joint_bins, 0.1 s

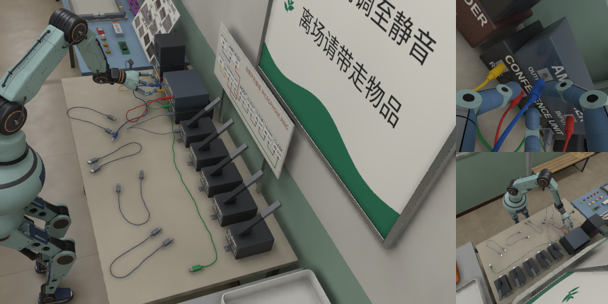R joints -40 45 104 50 -53 36, 577 323 101, 92 1 -40, 21 -87 45, 31, tips 0 -23 146, 20 12 146, -20 12 147. Torso joints 258. Base. Camera 128 -1348 1358, 34 64 -69, 93 -36 13

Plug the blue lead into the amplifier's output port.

128 128 128 128 128 128 46 128 131 127 124 126 126 131 126 127 128 128 128 128
